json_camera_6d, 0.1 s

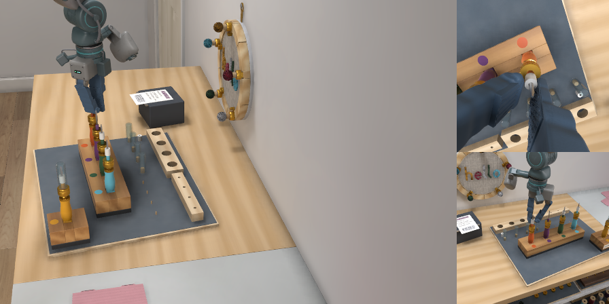R -334 -114 1471, -1 84 55, 35 -51 79, 12. Base. Camera 822, 4 -86 -51
{"arm": {"position": [-0.334, -0.114, 1.471], "rotation": [-0.938, -0.200, 0.284, 0.347, -0.510, 0.787], "gripper": 0.012}, "base": [0.000, 0.000, 0.000]}

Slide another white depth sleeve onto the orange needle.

{"arm": {"position": [-0.333, -0.114, 1.472], "rotation": [-0.938, -0.199, 0.285, 0.347, -0.511, 0.786], "gripper": 0.028}, "base": [0.000, 0.000, 0.000]}
